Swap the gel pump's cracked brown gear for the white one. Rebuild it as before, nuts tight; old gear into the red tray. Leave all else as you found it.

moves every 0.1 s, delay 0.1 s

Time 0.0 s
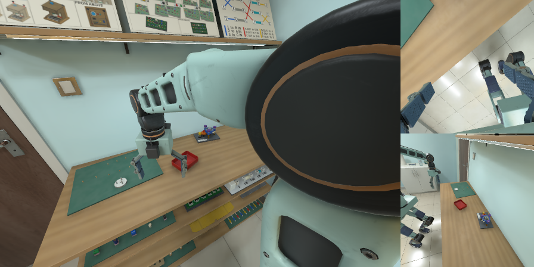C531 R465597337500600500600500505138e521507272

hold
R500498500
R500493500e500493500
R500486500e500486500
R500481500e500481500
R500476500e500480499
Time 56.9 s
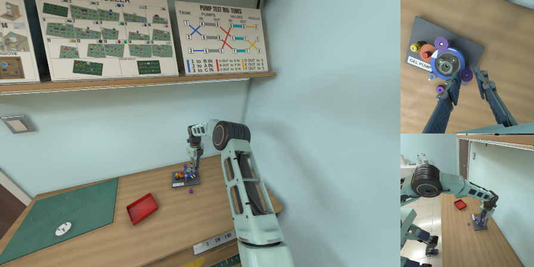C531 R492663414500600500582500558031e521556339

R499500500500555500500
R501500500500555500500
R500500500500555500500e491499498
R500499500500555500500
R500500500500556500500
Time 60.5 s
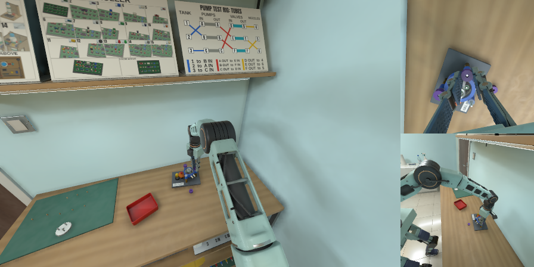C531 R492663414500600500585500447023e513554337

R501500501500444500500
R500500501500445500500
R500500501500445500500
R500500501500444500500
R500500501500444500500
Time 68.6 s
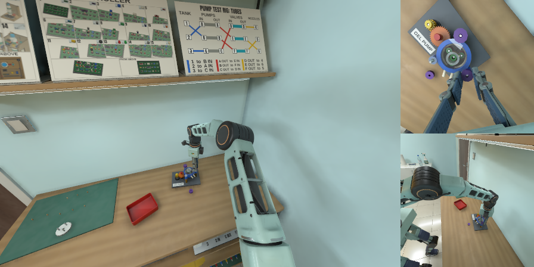C531 R492662414500600500505500600023e527558341

R500500501500444500500
R500500501500445500500
R500500501499445500500
R500500501499446500500
R500500501500449500500e512509503
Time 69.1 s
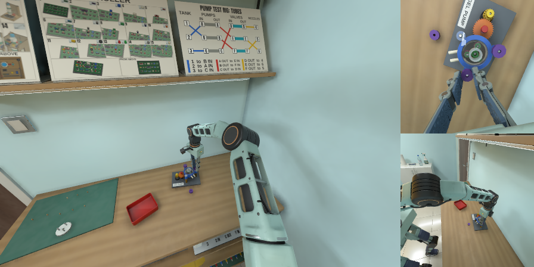C531 R492662414500600500417500556023e532561342

R500500501500458500500
R500500501500471500500
R500500501500482500510
R500500501500492500508
hold
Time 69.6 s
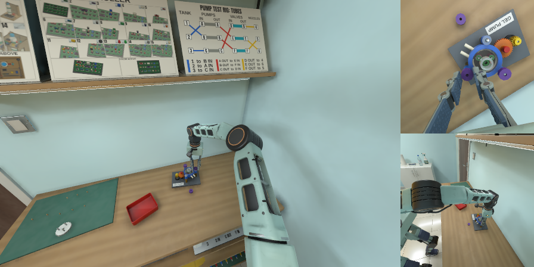C531 R493662414500600500400500510033e535563343

hold
R500501499500513500500
R500501499500535500500
R500500499500550500500
R499500500500556500500
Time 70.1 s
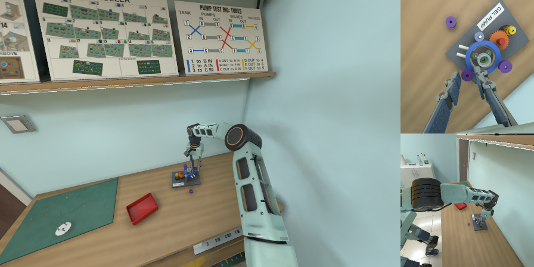C531 R493662414500600500414500552031e533561342

R499500500500555500500
R500499500500556500500
R501500500500555500500
R500500500500556500500
R500500500500556500500
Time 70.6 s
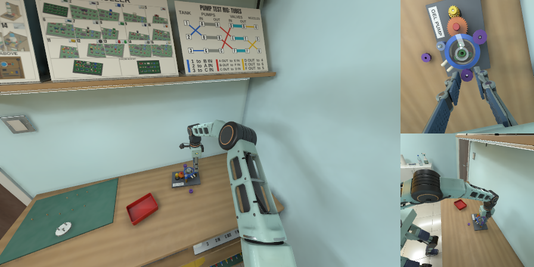C531 R492662414500600500502500600031e527558341

R500500500500555500500e491496498
R500500500500555500500
R500500500500555499500
R500500500500555499500
R500500500500555500500
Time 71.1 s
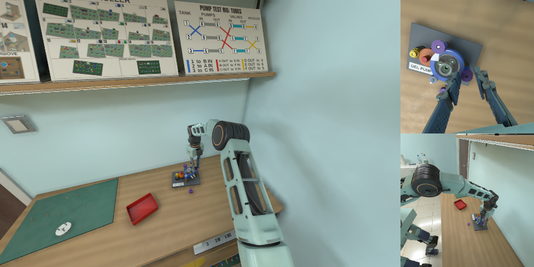C531 R492662414500600500587500550031e520556339

R500500500500556500500
R500500499500556500500
R500500500500556500500
R500500500500555500500
R499500500500555500500
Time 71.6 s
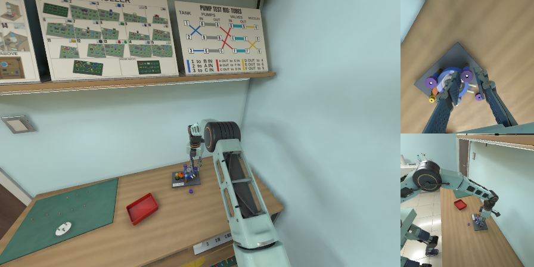C531 R492663414500600500586500449031e513555337

R500500500500555500500
R501500500500555500500e490499497
R500500500500555499500
R500500500500556499500
R500500500500556500500
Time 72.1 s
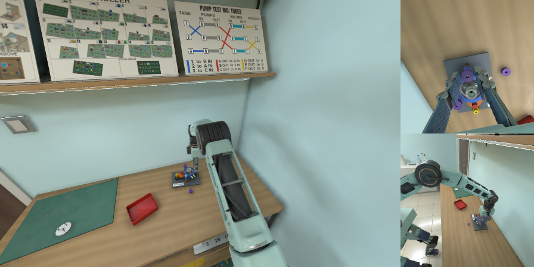C531 R492663414500600500500500400031e506555336

R500500500500554500500
R500500500500550500500
R499500500500541500500
R500500500500530500500
R500500500500518499500
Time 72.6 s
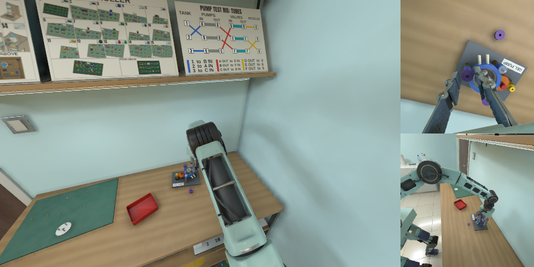C531 R492663414500600500427499432031e501556334

hold
hold
hold
R500500500500500500469
hold
hold
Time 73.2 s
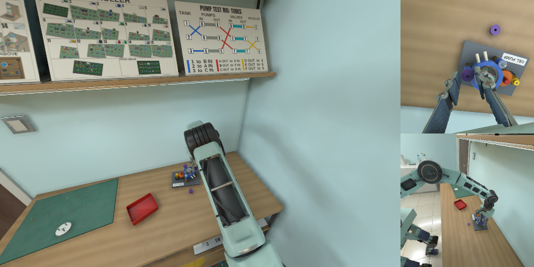C531 R492663414500600500422500437026e500556334

hold
hold
hold
R500500500500487500500
R500500500500465500500
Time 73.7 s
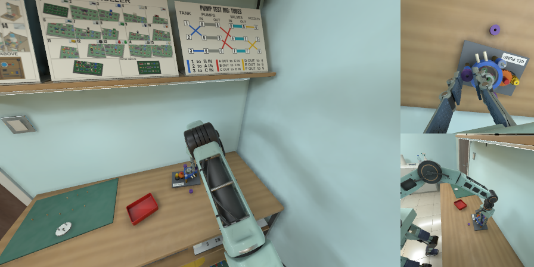C531 R492663414500600500424500435023e501556334

R500500500500450501500
R501500500500445501500
R501500500500445500500
R500500500500444500500
R500500500499444501500
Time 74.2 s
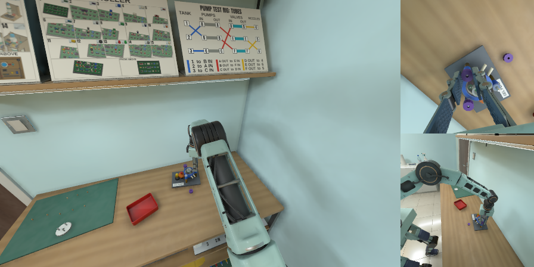C531 R492662414500600500507500400023e507554335

R500500500499444500500e518501505
R500500500500444500500
R501500500500444500500
R501500500499445500500
R500500500499445500500
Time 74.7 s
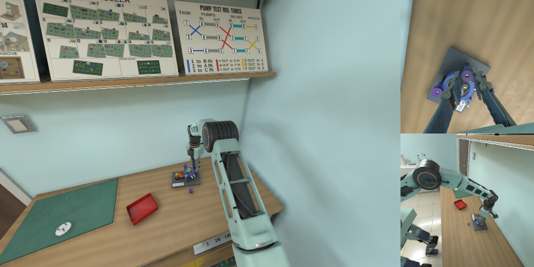C531 R492662414500600501590500456023e515554338

R500500500499445500500
R500500501500445500500
R500500501500445500500
R500500501500444500500
R500500501500445500500
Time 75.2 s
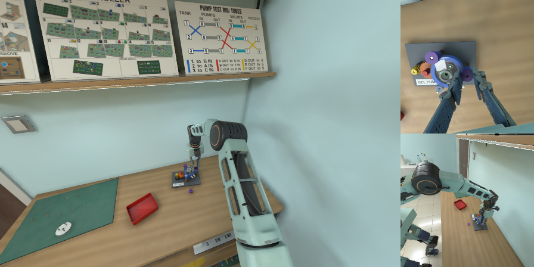C531 R492662414500600500583500555023e522556339

R500500501500445500500
R500500501500444500500
R500500501499444500500
R500500501499445500500
R500500501500445501500
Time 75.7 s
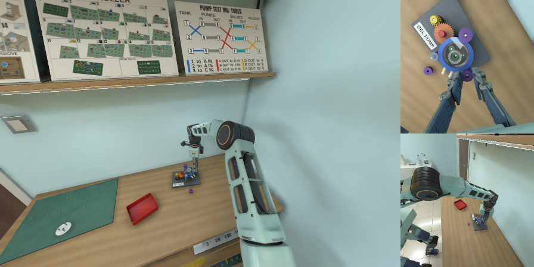C531 R492662414501600500495500600023e528558341

R500500501500444501500
R500500501500445500500
R500500501500447500500
R500500501500449500500e512509504
R500500501500458500500
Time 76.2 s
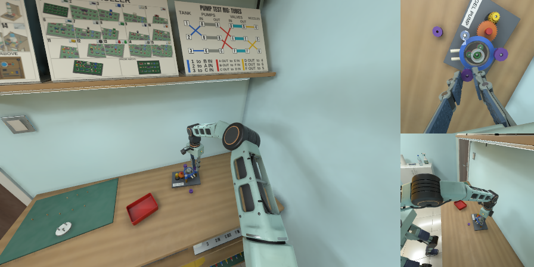C531 R492662414500600500412500548023e534562343

R500500501500470500500
R500500501500482500510
R500500501500493500508
hold
hold
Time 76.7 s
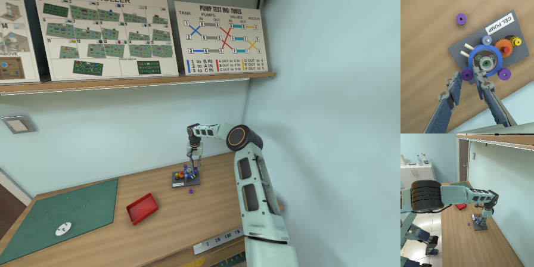C531 R492662414500600500401500510031e535563343

R500500499500511500500
R500500499500531500500
R500500500500546500500
R500500500500551500500
R500500500500551500500
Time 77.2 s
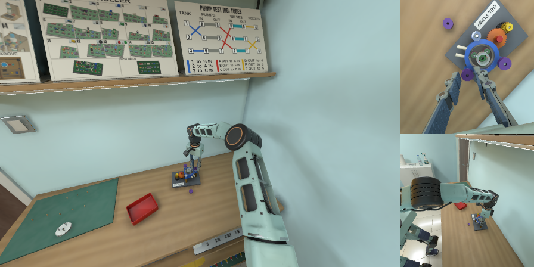C531 R493662414500600500417500556031e532561342

R500500500500551500500
R499500500500551500500
R500500500500550500500
R500500500500550500500
R500500500500551500500
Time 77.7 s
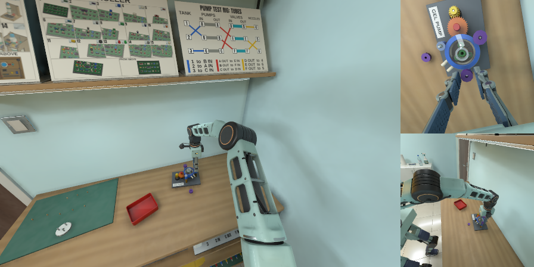C531 R493662414500600500498500600031e527558341

R500500500500551500500e492497498
R500500499500550500500
R500500499500550500500
R500500500500550500500
R500500500500551500500
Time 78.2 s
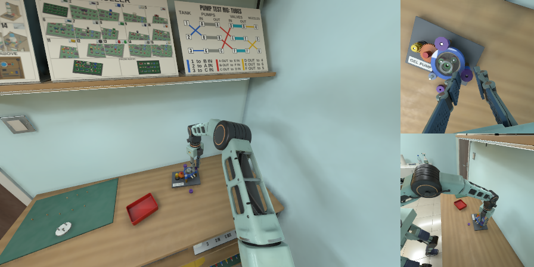C531 R492662414500600500580500559031e521555339

R500500500500551500500
R500500500500551500500
R500500500500550500500
R500500500500549500500
R500500500500548500500
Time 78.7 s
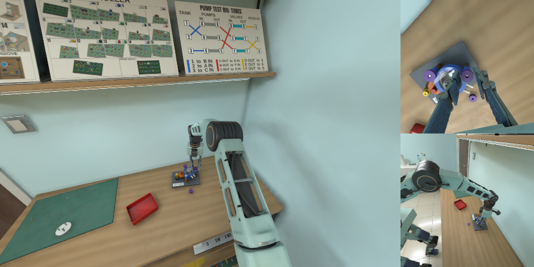C531 R492662414500600500595500469031e514554337

R500500500500541500500
R500500500500530500500
R500500500500517500500
R500500500500507500500
hold
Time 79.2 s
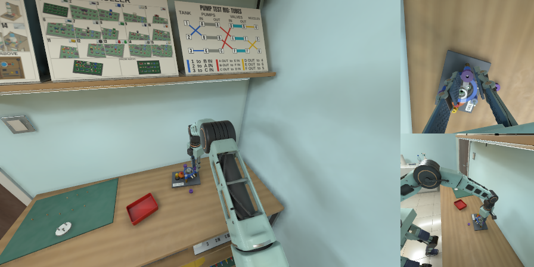C531 R492662414500600500563500423031e511554336

hold
R500500500500500500469
hold
hold
hold
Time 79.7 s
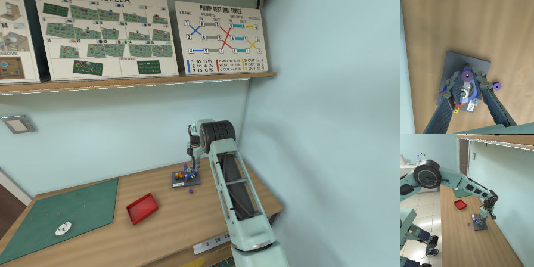C531 R492662414500600500563500422024e511554336

hold
hold
R500500500500496500500
R500500500500477500500
R500500500500456500500
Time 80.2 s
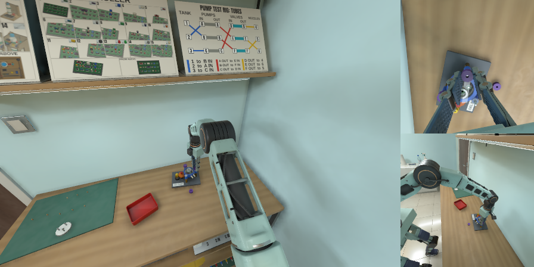C531 R492662414500600500568500426023e512554337

R500500500500446500500e516502505
R500500500500445500500
R500500500500445500500
R500500500500445500500
R500500500500445500500
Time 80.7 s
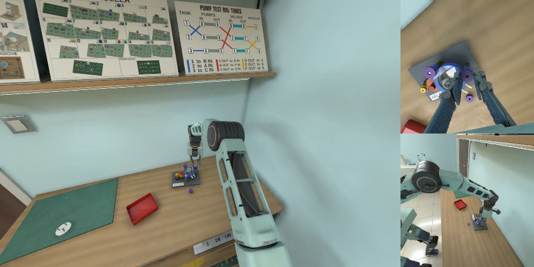C531 R492662414500600500599500516023e520555339

R500500500500444500500
R501500500500445500500
R501500500500445500500
R501500500500445500500
R501500500500445500500
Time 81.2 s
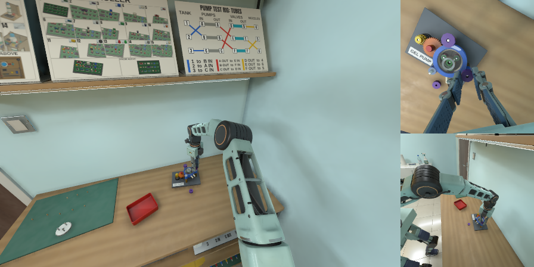C531 R492662414500600500536500593023e526557340

R501499500500445500500
R501499501500445500500
R501499501500445500500
R501498501500446500500
R501498501500448500500e512507503
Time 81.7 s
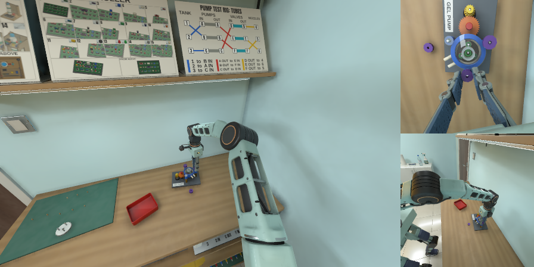C531 R492662414500600500439500579023e531560342

R500498501500453500500
R500499501500465501500
R500499501500476501500
R501500500500488500500
hold
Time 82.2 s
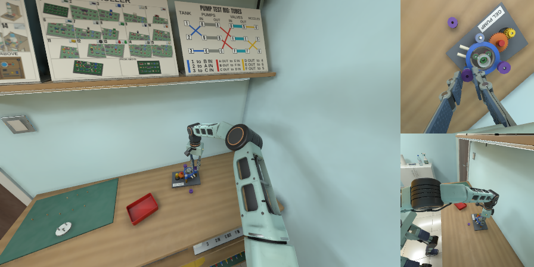C531 R492661414500600499403500524023e535563343

R500500501
hold
R500500501501500500500
hold
hold
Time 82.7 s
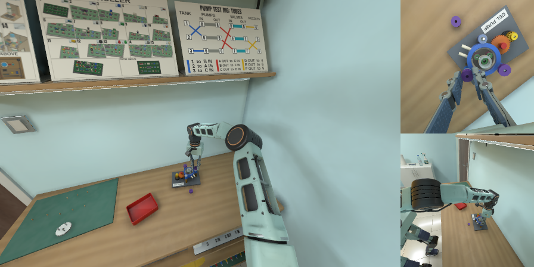C531 R492661414500600500403500522023e535562343

R500490501
R499481500500503500500
R495479494500517500500
R490484486500532500500
R488493482500542499500
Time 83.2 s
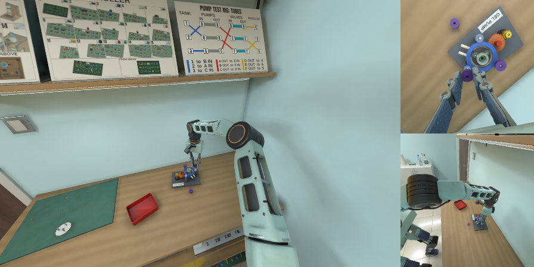C531 R491655412500600500408500539023e534556340

R486499480499548500500
R486504479499550500500
R486503480500550500500e488485491
R486503480500550500500
R486503480500550500500
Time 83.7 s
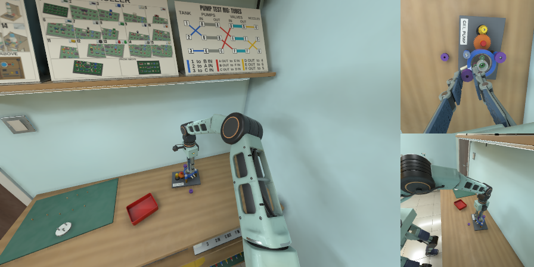C531 R484654402500600500473500596023e527546334

R486504480500550500500
R486506480500550500500
R487512480500551500500
R487519480499550500500
R486528480499550500500
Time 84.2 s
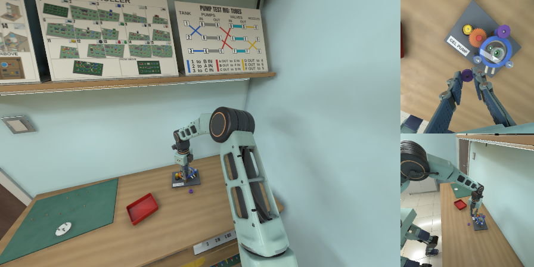C531 R476659391500600500562500578023e515541329

R487534481500547500500
R490537485501536500500
R494536491501522500500
R497529497500510500500
R499522499
